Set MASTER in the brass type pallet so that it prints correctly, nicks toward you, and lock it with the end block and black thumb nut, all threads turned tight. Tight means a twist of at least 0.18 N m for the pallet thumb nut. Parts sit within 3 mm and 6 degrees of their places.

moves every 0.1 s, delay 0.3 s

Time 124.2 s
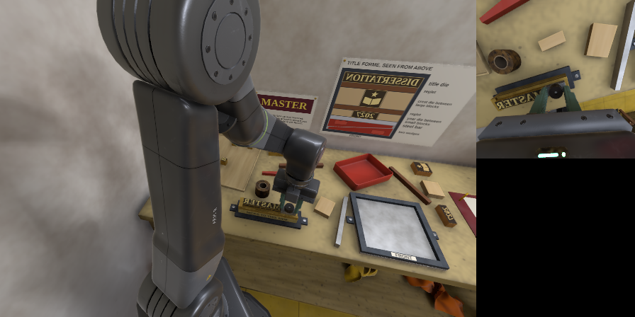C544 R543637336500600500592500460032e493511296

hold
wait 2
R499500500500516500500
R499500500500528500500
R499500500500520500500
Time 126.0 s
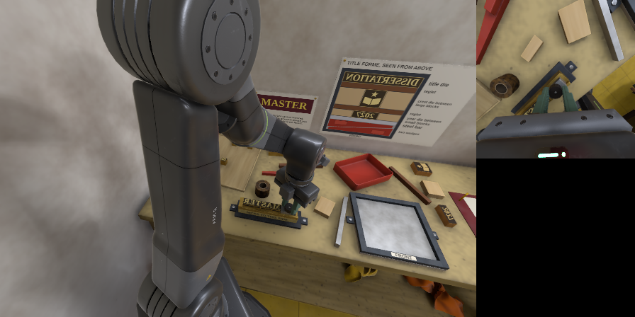C544 R543636336500600500557500418026e493511296

hold
hold
R499499500500500500515
hold
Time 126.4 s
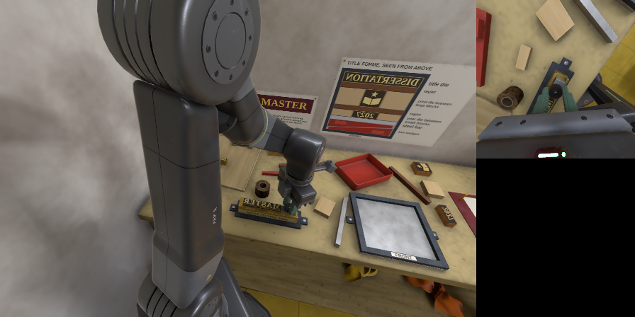C544 R543636336500600500534500406025e493511296

hold
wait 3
R499497500
R499491499
R499483499
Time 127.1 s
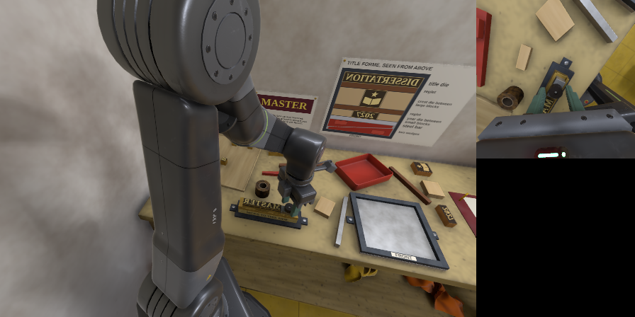C544 R543636336500600500534500406040e493511296

R499475497
R498468494
R497463489
R496463485
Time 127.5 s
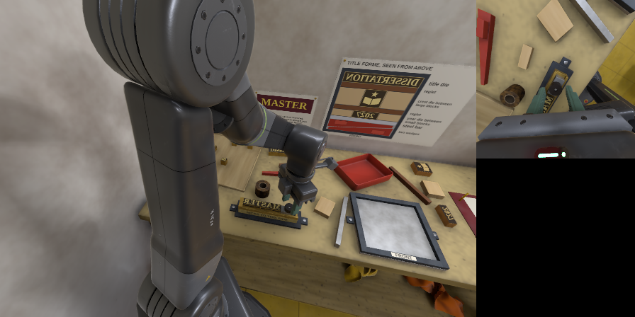C544 R543631336500600500534500406040e490509291

R495468483
R496476485
R497484489
R498491494
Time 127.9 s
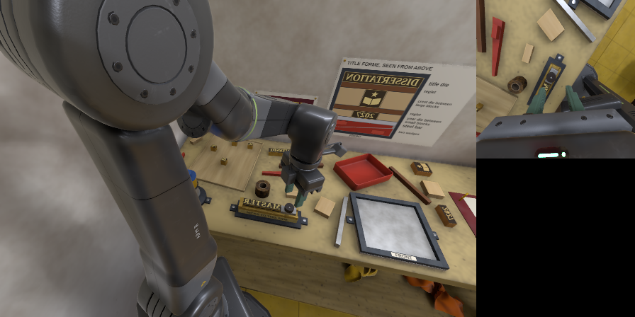C544 R542617331500600500534500406040e483508281

R499495497
hold
hold
hold
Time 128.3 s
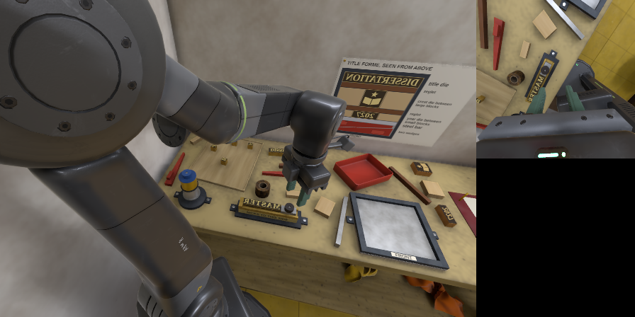C544 R541609326500600500534500406040e477507274

R499500500
hold
hold
hold
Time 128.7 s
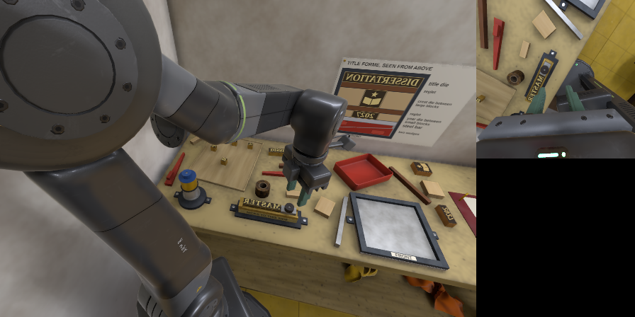C544 R541609326500600500534500406040e477507274

hold
hold
hold
hold
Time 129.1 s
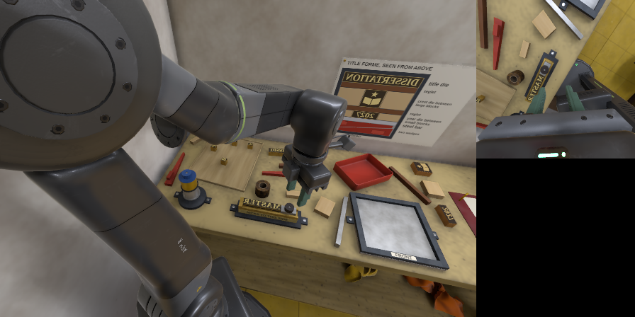C544 R541609326500600500534500406040e477507274

done
